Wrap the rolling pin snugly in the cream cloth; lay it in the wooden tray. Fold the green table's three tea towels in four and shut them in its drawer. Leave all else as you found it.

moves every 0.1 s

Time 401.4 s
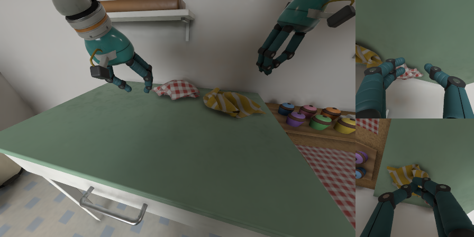C536 R562518338485598513405490471000t500498643i512503645m488502645e613466268 L469528331516587547401515507040t500529646i512472647m488472647e397491267 E500536

R507512504500488497500t500497501i500504502m500502501
R509515504500485497500
R509514504500484497500i500505502m500503501
R509514504500484496500t500497500i500503501
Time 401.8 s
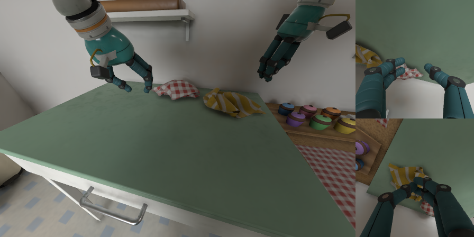C536 R565523339487599510413493452000t500497643i512506646m488502645e612469269 L469528331516587547401515507040t500529646i512472647m488472647e397491267 E500536

R509514504500485496500
R509514504500485497500
R509514504500485497500i500499500
R509514504500485497500t500503499i500496499m500498500
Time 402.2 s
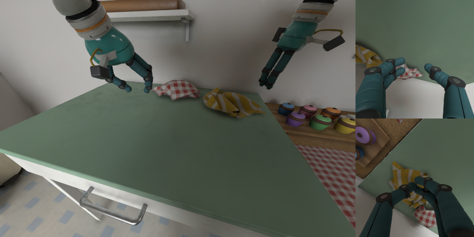C536 R569529341490599507426497433000t500494643i512507646m488505646e610471270 L469528331516587547401515507040t500529646i512472647m488472647e397491267 E500536

R509514504500485497500t500511494i500490495m500492496
R509515505501485496500t500518489i500485492m500486492
R509515505501485496500t500514492i500488494m500489494e496502503
R509514504500485497500t500506497i500495498m500495498
